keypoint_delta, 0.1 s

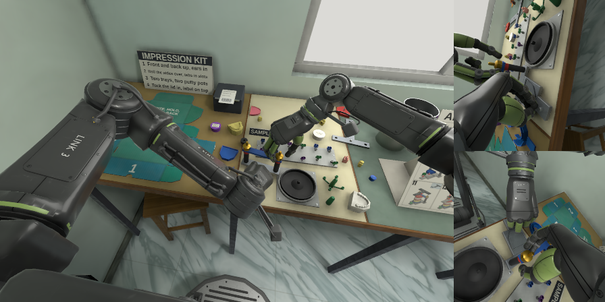R 159 465 369, 0 100 0, -98 0 -22, 30, tips 15 24 124, 24 70 125, 7 69 125, -10 41 66, -22 39 59. L 69 533 301, -26 90 34, -76 2 -65, 0, tips 12 -40 123, 23 -45 121, 7 -52 124, -10 -41 61, -22 -40 55. Base. Camera 561, 0 77 64, 100 0 0

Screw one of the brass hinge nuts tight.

R500501499496499496503499509t500504499i499498500m500500500r500500500l500500499 L496512499498499499498499499t501497499i504491504m500501500r500500500l501500500 B500500500
